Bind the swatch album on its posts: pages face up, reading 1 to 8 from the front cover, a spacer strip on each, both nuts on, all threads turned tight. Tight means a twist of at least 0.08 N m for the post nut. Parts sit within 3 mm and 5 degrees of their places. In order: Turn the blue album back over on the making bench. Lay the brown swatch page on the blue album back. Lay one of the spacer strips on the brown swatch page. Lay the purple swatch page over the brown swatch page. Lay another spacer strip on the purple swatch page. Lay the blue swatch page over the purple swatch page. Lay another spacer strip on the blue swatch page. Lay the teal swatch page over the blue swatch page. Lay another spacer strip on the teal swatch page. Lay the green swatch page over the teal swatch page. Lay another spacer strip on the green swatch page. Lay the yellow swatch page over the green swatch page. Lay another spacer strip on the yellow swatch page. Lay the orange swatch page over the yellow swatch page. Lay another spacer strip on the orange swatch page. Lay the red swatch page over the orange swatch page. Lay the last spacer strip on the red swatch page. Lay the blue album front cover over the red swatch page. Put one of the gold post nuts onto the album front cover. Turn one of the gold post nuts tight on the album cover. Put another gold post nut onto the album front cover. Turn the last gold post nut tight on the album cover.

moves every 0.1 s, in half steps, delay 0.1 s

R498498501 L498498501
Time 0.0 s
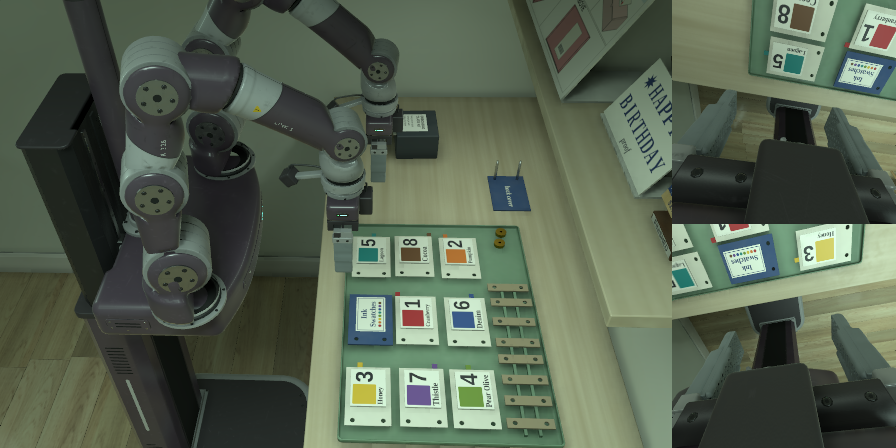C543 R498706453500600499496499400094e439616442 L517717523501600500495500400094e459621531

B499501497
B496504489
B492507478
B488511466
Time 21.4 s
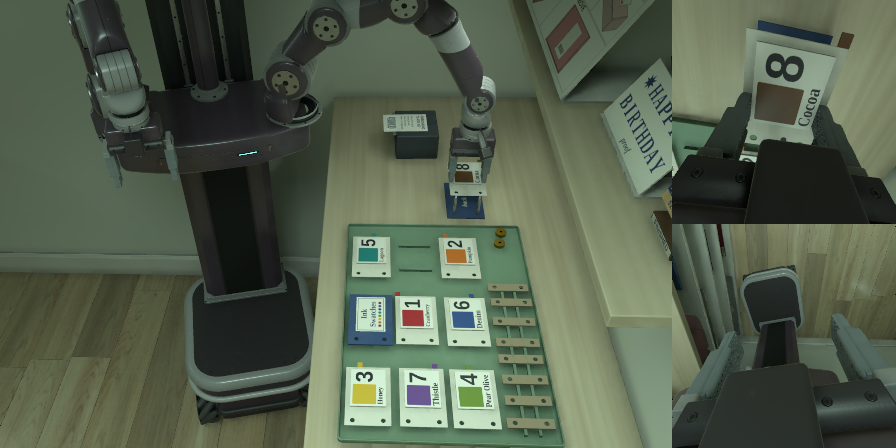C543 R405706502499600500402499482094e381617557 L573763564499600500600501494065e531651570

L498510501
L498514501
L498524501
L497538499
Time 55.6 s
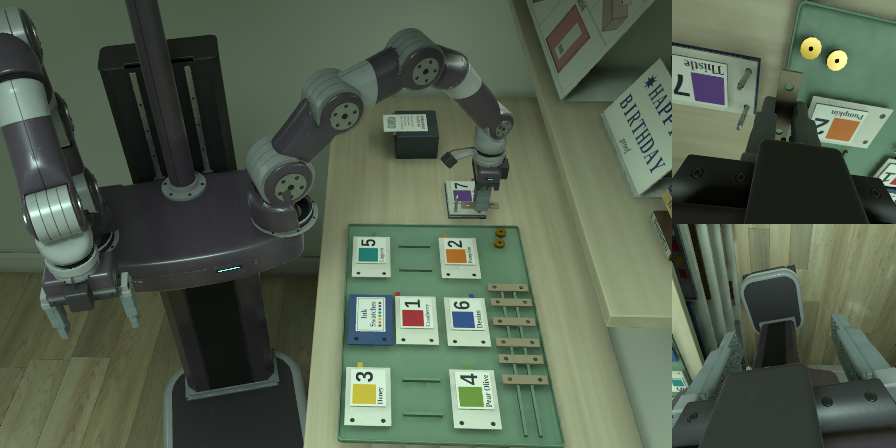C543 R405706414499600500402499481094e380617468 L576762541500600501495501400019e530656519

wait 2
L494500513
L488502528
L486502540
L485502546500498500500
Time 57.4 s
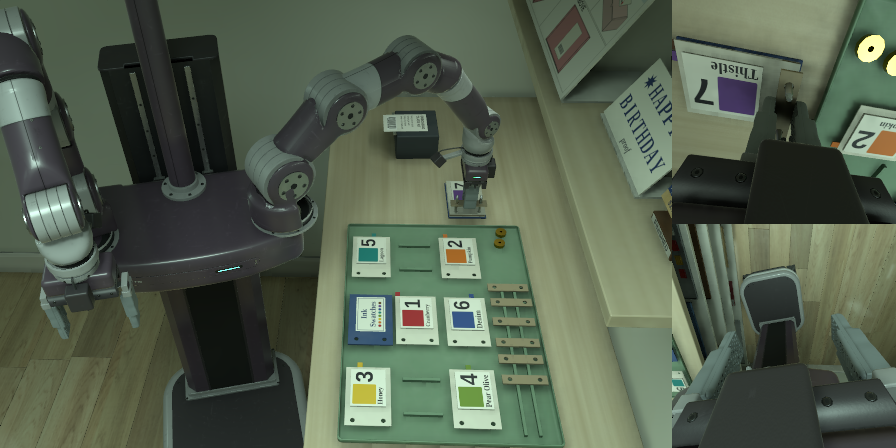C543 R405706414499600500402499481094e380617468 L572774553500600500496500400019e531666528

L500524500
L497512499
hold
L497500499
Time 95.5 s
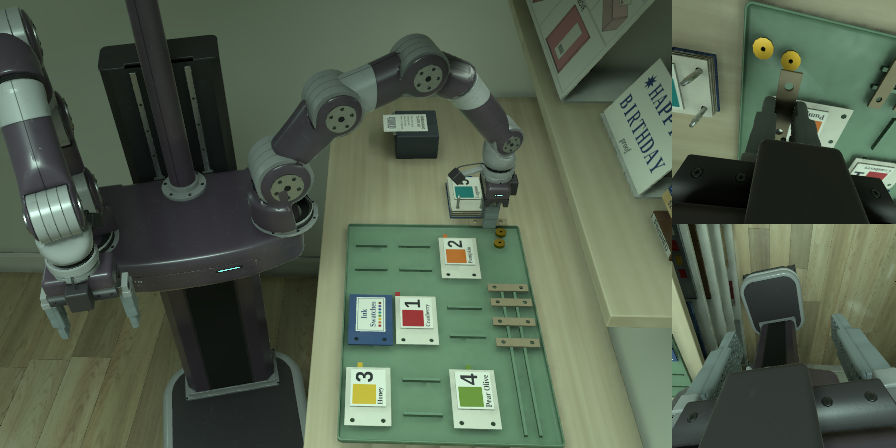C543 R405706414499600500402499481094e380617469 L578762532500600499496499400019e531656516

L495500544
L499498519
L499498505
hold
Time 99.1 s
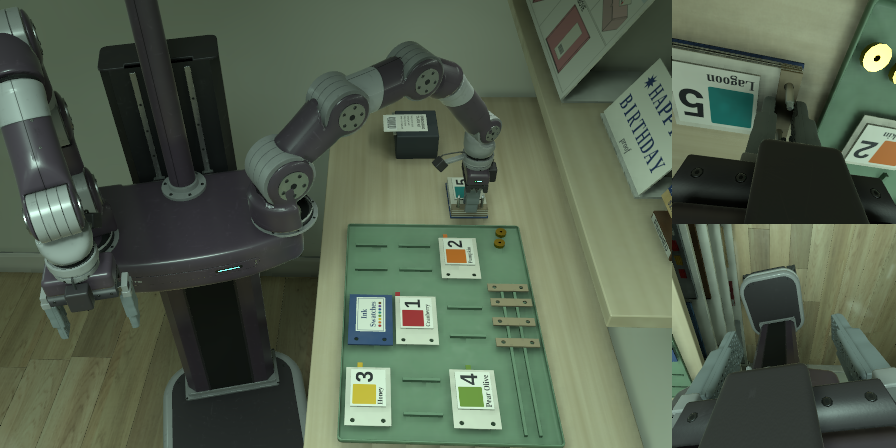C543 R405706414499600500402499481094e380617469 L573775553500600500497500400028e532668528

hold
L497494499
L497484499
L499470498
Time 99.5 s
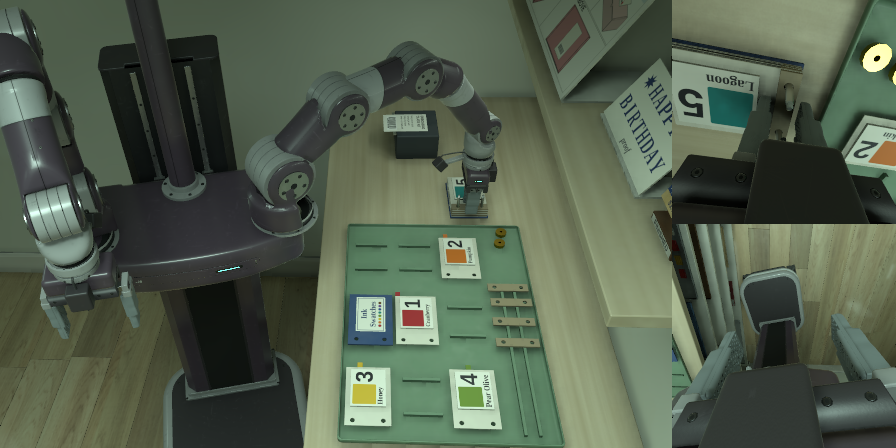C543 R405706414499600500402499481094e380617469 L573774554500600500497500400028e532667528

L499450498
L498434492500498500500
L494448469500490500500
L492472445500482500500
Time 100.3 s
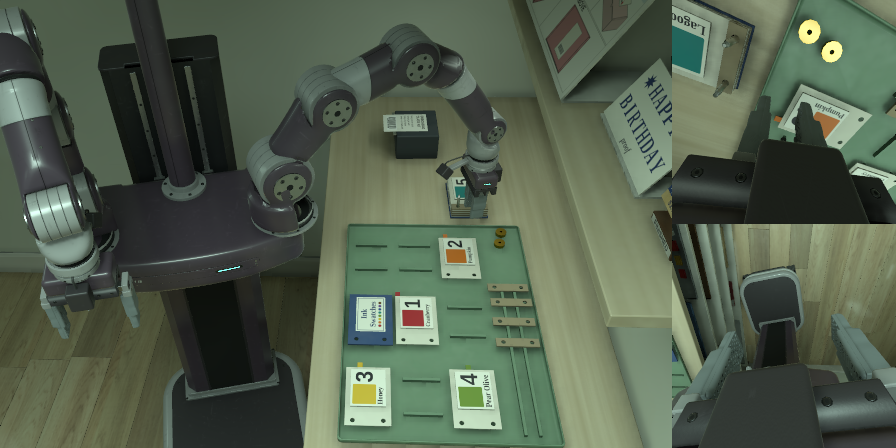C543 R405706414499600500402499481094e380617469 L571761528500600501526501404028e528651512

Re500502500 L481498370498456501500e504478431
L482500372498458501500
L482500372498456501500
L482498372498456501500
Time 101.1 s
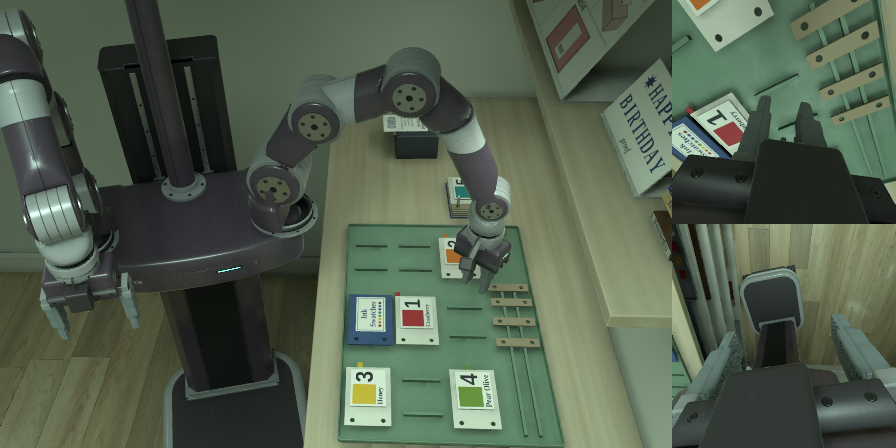C543 R405706414499600500402499481094e380617469 L564761472500600501581501441028e525646479

L483512374497456499500
L485514373497456499500
L482516372498456501500
L481516375498458501500
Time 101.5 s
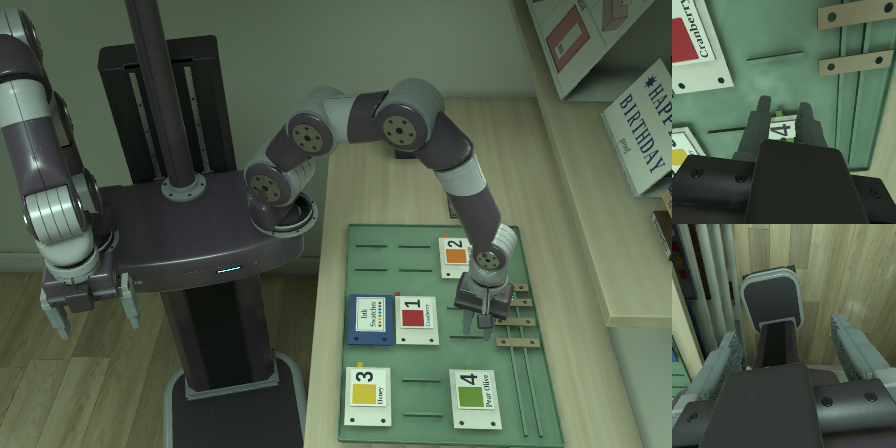C543 R405706414499600500402499481094e380617469 L561764444500600501596501471028e524651463

L484516387499462498500
L489514407499470498500
L493510439497480499500
L495506471497490499500
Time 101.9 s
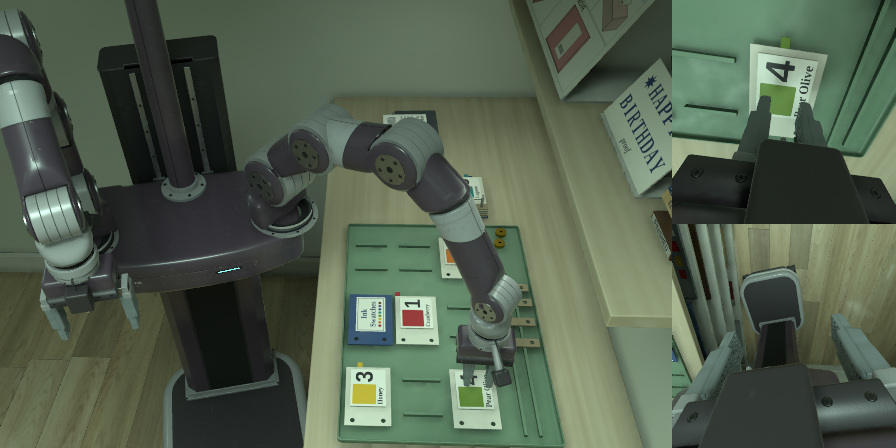C543 R405706413499600500402499481094e380617469 L559768424500600501600500493028e522658451

L497502490497496499500
L499498498
hold
hold
hold
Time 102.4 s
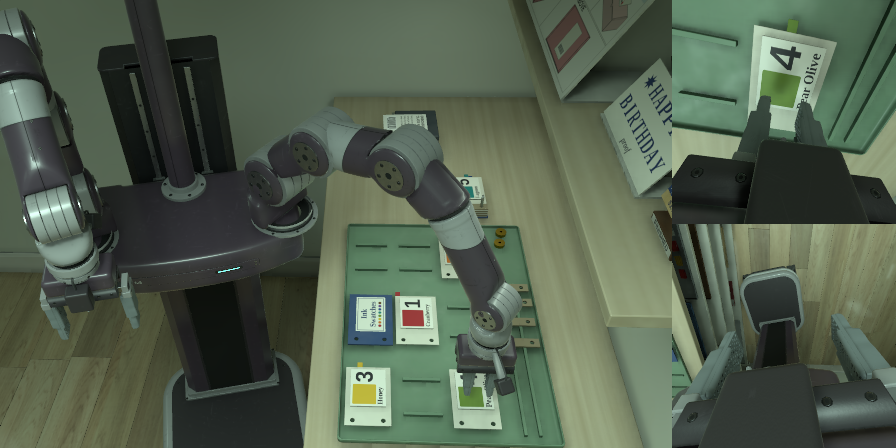C543 R405706414499600500402499481094e380617469 L559768422500600500600500495028e522658450

hold
hold
L498496504
hold
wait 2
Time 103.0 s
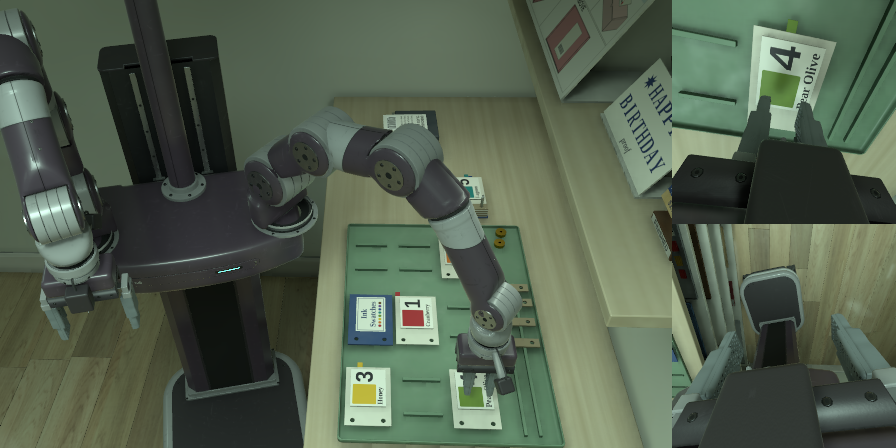C543 R405706414499600500402499481094e380617469 L559768423500600500600500495028e522658451

L498506501500500500540
L498516501500500500540
L498522501500500500528
L498524501
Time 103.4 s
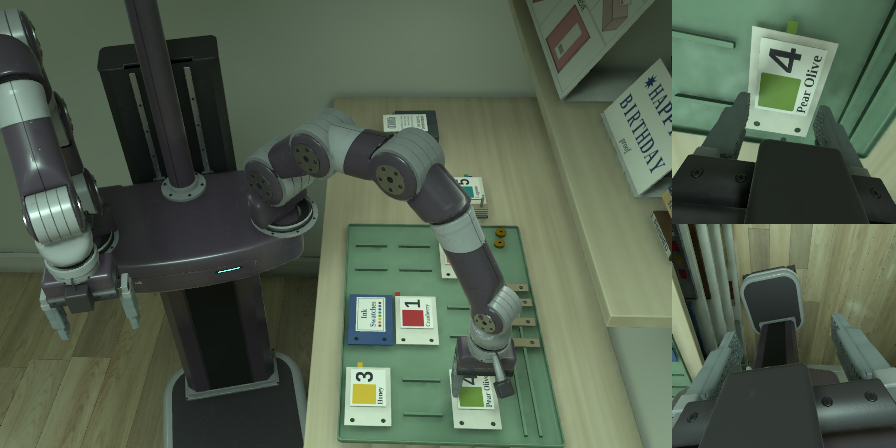C543 R405706414499600500402499481094e380617469 L559771422500600500600500495074e523661450

L497522502
L498520501
L499514503
L499508503
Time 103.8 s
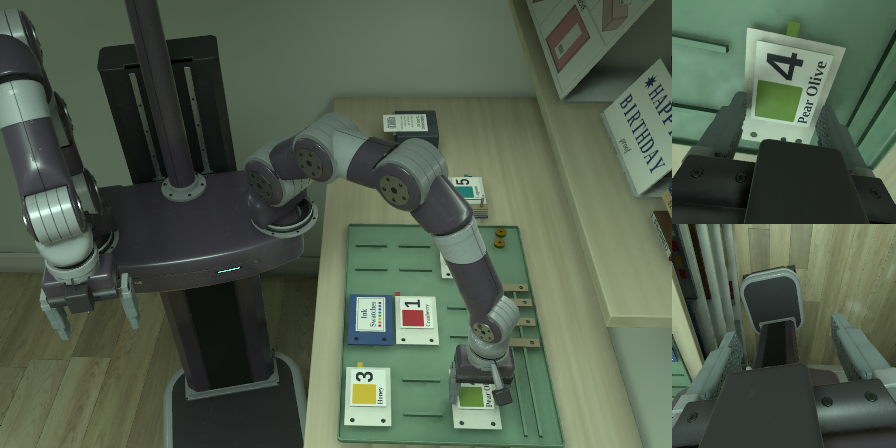C543 R405706414499600500402499481094e380617469 L559776423500600500600500495074e524664449

hold
hold
hold
L497498502499500498489
hold
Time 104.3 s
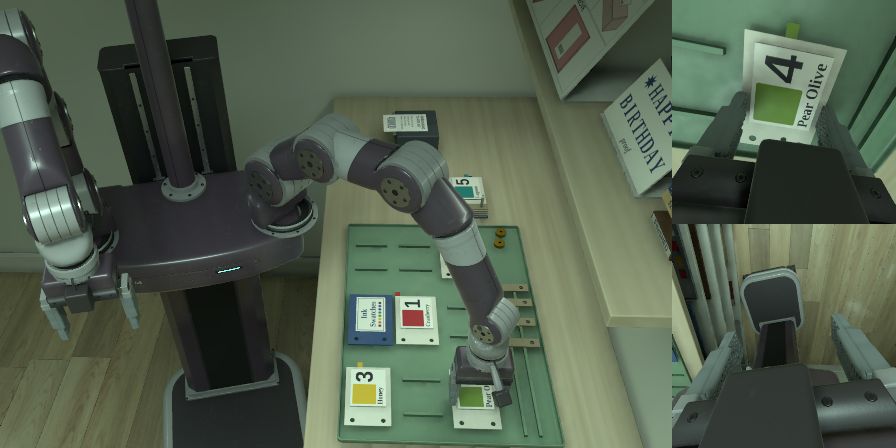C543 R405706414499600500402499481094e380617469 L559777423500600500600500495074e524665449

L498498501500500500500
hold
L498490501500500500497
L498480501
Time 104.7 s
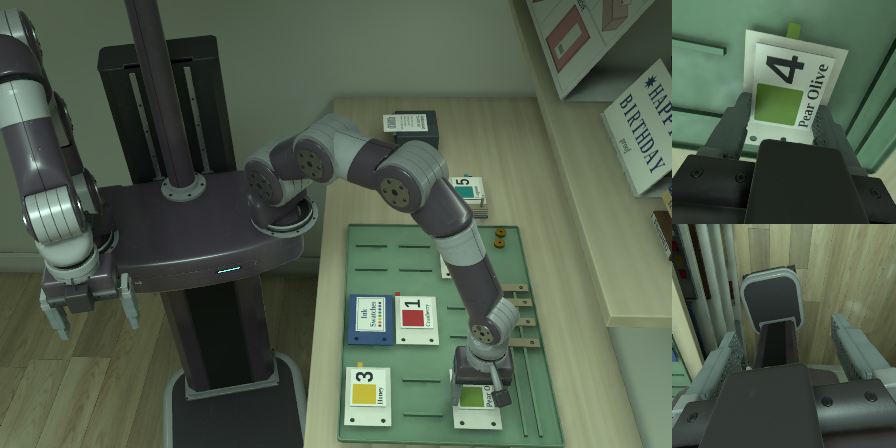C543 R405706414499600500402499481094e380617469 L559777423500600500600500495065e524665449

L499456510
L499428526
L501420555
L503434586
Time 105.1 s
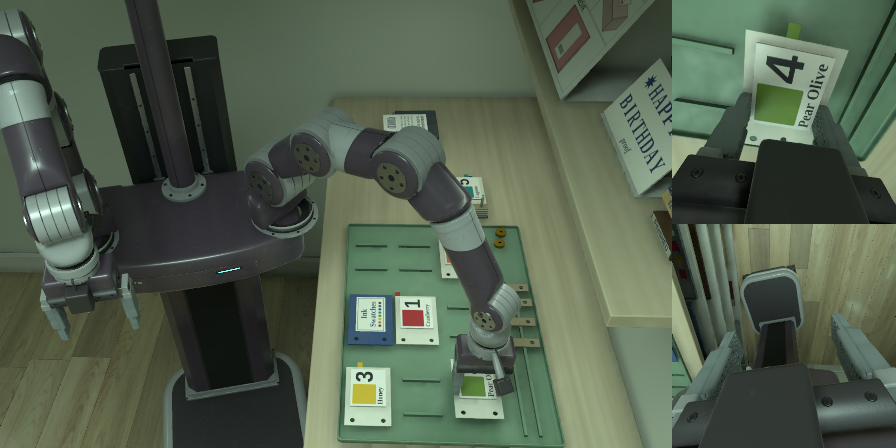C543 R405706413499600500402499481094e380617469 L559768425500600500600500495065e522657452

L506458612
L509480624
L509496629
L508500631
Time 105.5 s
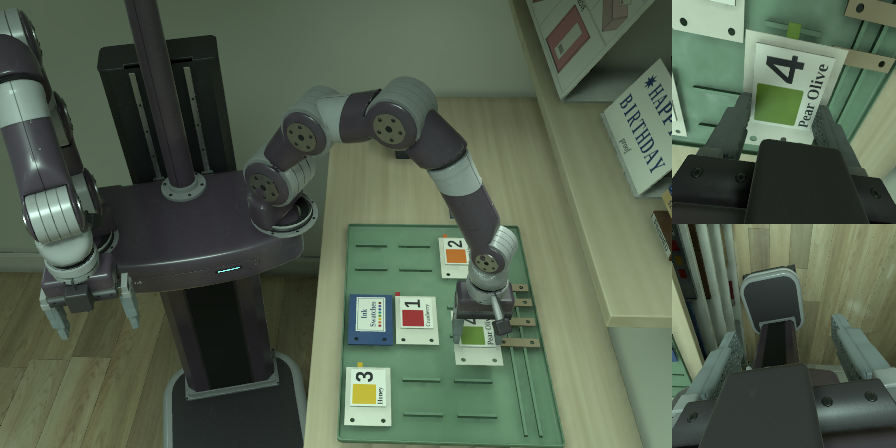C543 R405706414499600500402499481094e380617469 L561758451500600499600500495065e522645470

L506498632
L506498632502498499500
L505500630
L508498631
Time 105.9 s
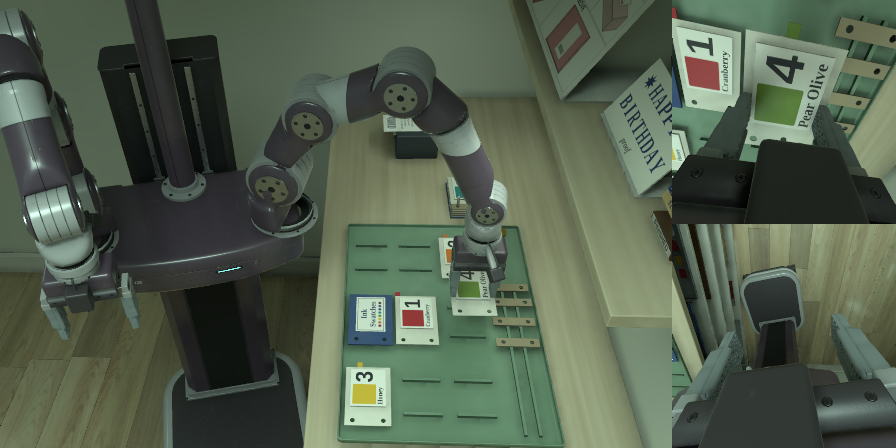C543 R405706414499600500402499481094e380617469 L563759480500600499600500496065e524643487

L508498631503500501500
L507500629
L508500631
L509498633
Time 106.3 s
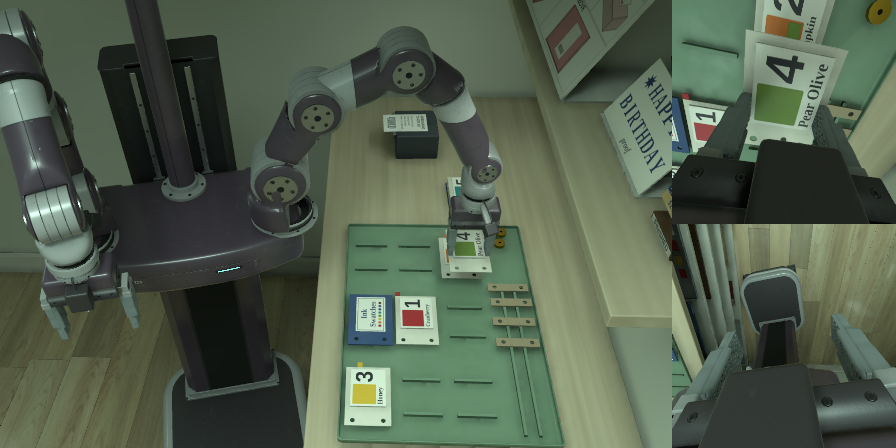C543 R405706414499600500402499481094e380617469 L564759504500600499600500496065e524644499

L508498631
L510498630
L510500630
L509500633
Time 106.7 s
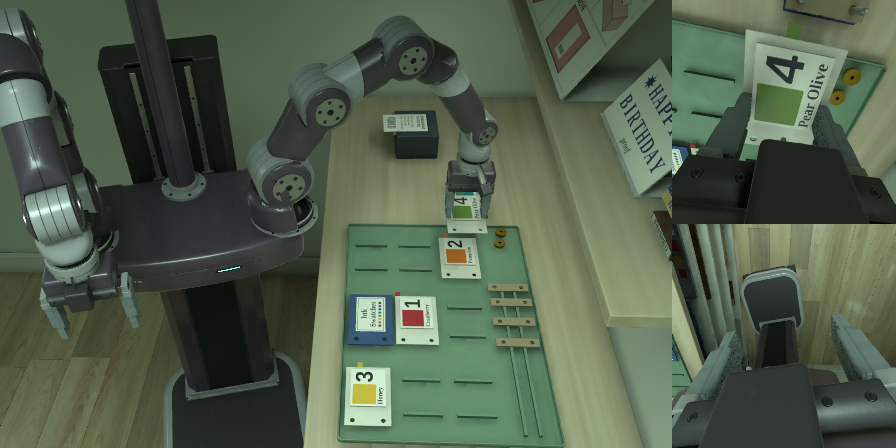C543 R405706414499600500402500481094e380617469 L566758533500600500600500496065e525648515

L506500623502498499500
L505500605
L506506579
L502516545
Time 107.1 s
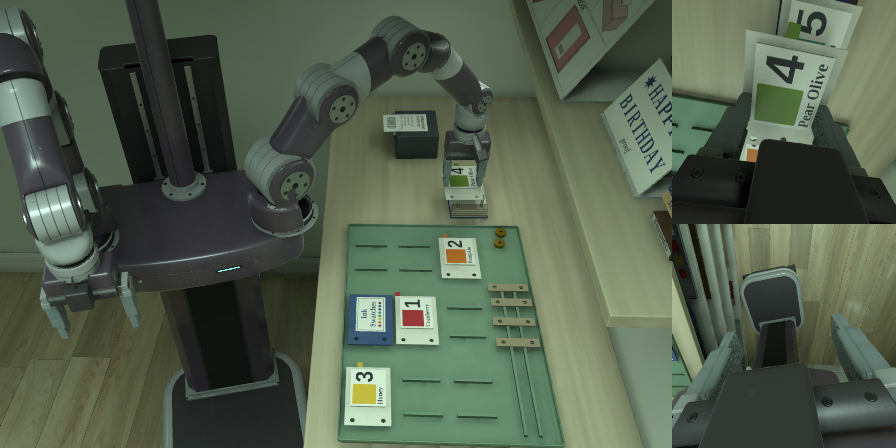C543 R405706414499600500402499481094e380617469 L568759560500600500600500497065e525655530

L499516519
hold
L500500500
hold
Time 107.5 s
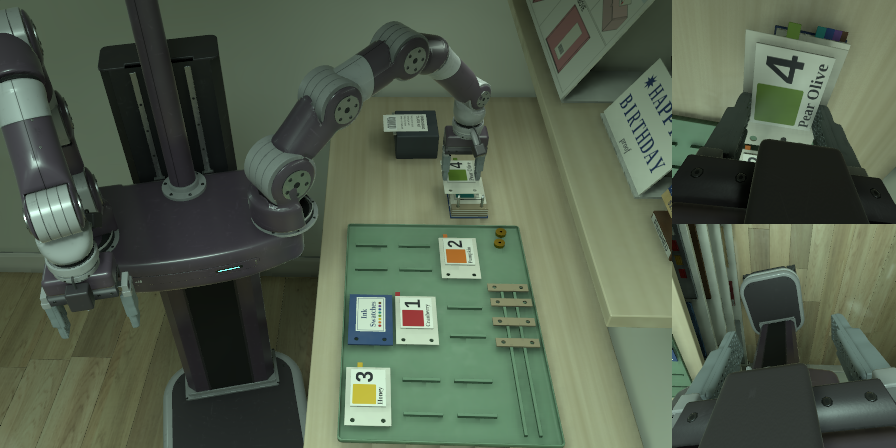C543 R405706414499600500402499481094e380617469 L568761566500600500600500497065e525660533

hold
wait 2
L498498497
hold
L498498497
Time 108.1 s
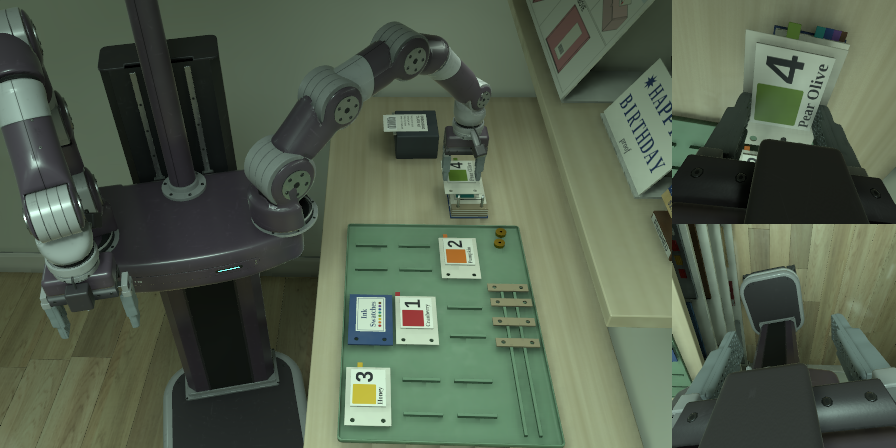C543 R405706414499600500402499481094e380617469 L568762566500600501600500497065e525660533

hold
hold
L508500498
L517502497501500502500
L520502498
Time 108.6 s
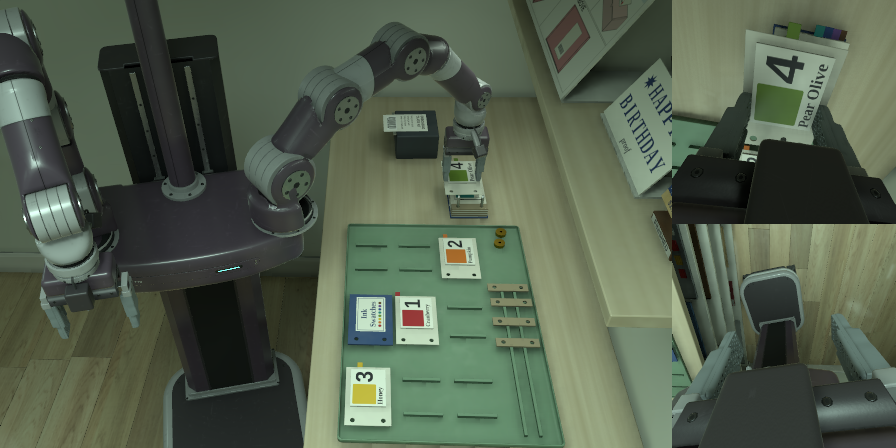C543 R405706414499600500402499481094e380617469 L569762565500600500600500497065e526660533

L517502497
L511504499500500500500
L504504500
L502504499
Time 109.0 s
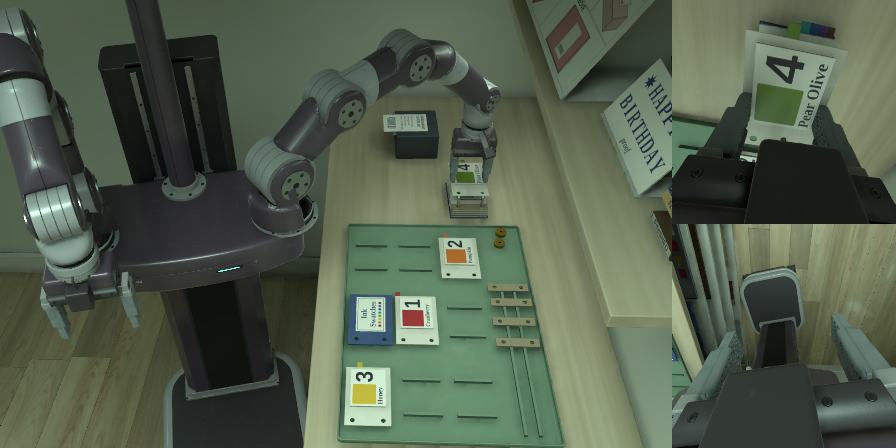C543 R405706414499600500402499481094e380617469 L573763565499600501600501497065e528664533

L499508498
L499512498
L499518498
L497530499
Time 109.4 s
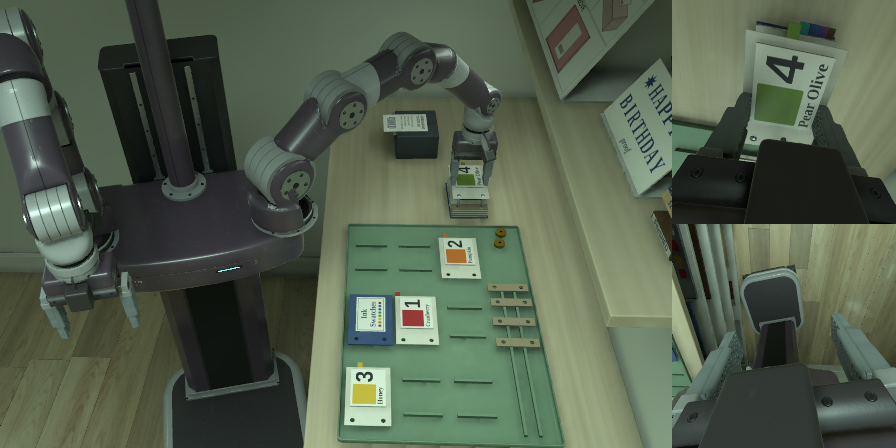C543 R405706414499600500402499481094e380617469 L573766565499600501600501497065e529666533

L497538499
L499530498
L499514498
hold
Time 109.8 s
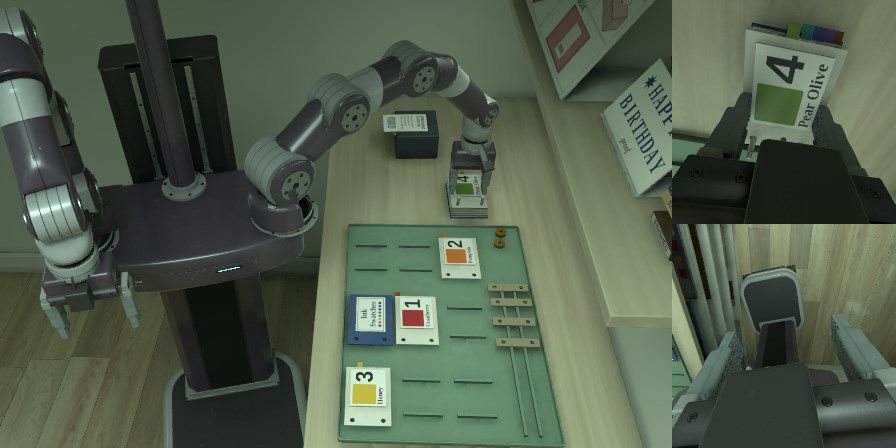C543 R405706414499600500402499481094e380617469 L573773565499600501600501497065e531671534

hold
hold
hold
L499498498500500500509
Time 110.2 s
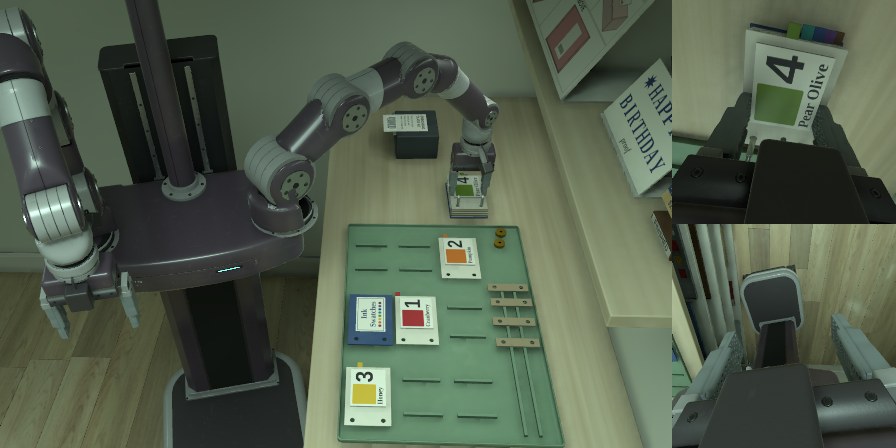C543 R405706414499600500402499481094e380617469 L573773565499600501600501497065e531671534

hold
hold
hold
L497490499
L497478499
